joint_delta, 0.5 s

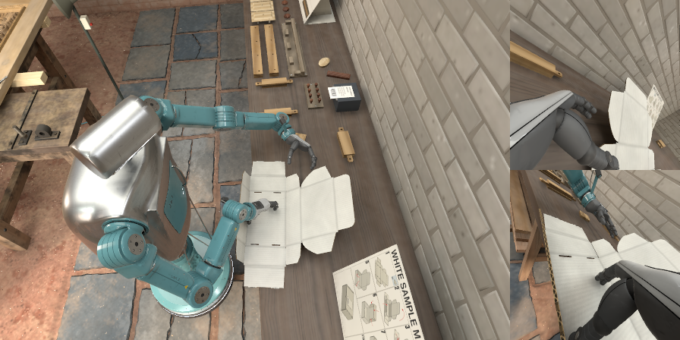R joints 31 14 -54 109 12 -76 29, 422 13 855, 1 4 -100, 85 52 3, 96, tips 16 -10 122, 21 106 124, 4 107 125. L joints 58 20 -24 14 117 -74 -16, 601 204 914, -17 -98 -12, -97 15 21, 83, tips 15 2 124, 21 -97 125, 4 -96 125. Torso joints 336. Base. Camera 443 -566 2058, -2 55 -83, 100 -5 -6

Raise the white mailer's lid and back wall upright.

R495504498493499512497491t497503501i500500500m501495502 L391511462729444573616502t500501500i500499500m500499500 T499 B500500500
